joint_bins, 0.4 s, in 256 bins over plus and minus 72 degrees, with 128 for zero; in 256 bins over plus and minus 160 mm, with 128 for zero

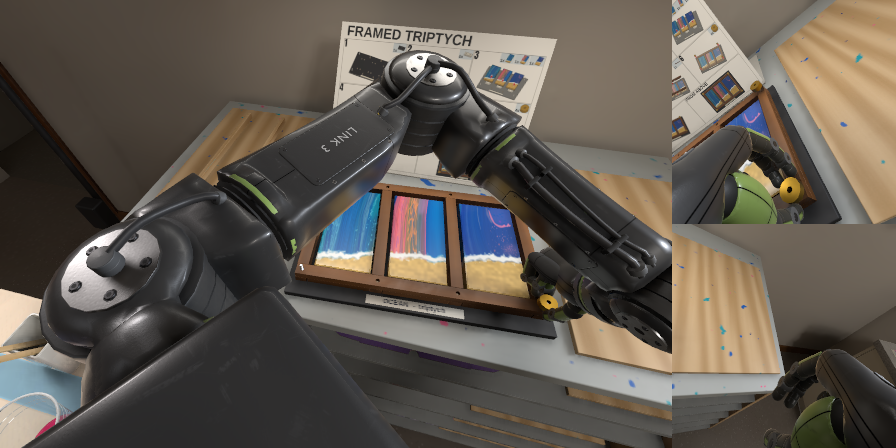R joints 99 68 -75 123 -104 86 -126, 442 -267 210, -1 0 -100, 100 1 -1, 28, tips 15 25 124, 24 68 126, 6 69 125, -10 40 66, -21 39 60. L joints 95 9 -102 102 64 -102 132, 457 11 55, 1 -2 -100, -78 -63 0, 24, tips 14 -27 124, 25 -67 125, 5 -64 125, -10 -43 56, -22 -42 51. Torso joints 381. Base. Head 49 50. Camera 73 56 495, 42 49 -77, 76 -65 0

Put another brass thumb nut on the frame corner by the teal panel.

128 128 128 128 128 128 128 76 128 128 128 128 128 128 128 128 128 128 128 128 128 128 128 128 128 128 128 128 128 128 90 129 129 128 128 127 128 128 126 128 128 129 133 128 130 133 128 128 128 128 128 128
